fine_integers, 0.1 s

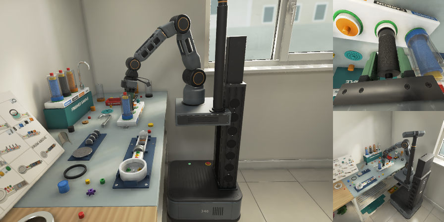R 438 186 118, 22 11 -97, -43 90 1, 37. Base. Camera 166 1244 427, 5 -94 -35, -100 -4 -4
43774,18593,11774,-6405,28301,933,3699,0,0,0

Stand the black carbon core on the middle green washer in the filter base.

43772,18601,11366,-6404,28297,935,2642,3,0,1
